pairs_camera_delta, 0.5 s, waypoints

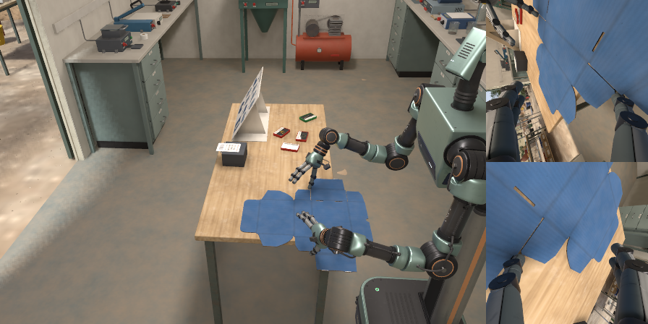R 260 92 1792, -48 87 12, -62 -23 -75, 126, tips 0 -74 146, 12 74 147, -12 74 146. L 240 267 1529, -30 8 95, 26 96 1, 126, tips 0 78 144, 12 -74 147, -12 -74 147. Base. Camera 1955, -4 -83 -56

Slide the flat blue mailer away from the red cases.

R: position x=+1 y=+4 z=+1 rotation rx=-0.7 ry=+0.4 rz=+0.0 thumb thumb_x=+0 thumb_y=-3 thumb_z=-1 index index_x=+0 index_y=+0 index_z=+0 middle middle_x=+0 middle_y=+1 middle_z=+1 | L: position x=+0 y=-1 z=+1 rotation rx=+0.4 ry=+0.0 rz=-0.1 grip=-8 thumb thumb_x=+0 thumb_y=-6 thumb_z=+2 | base forward=+0 left=+0 turn_left=+0.0
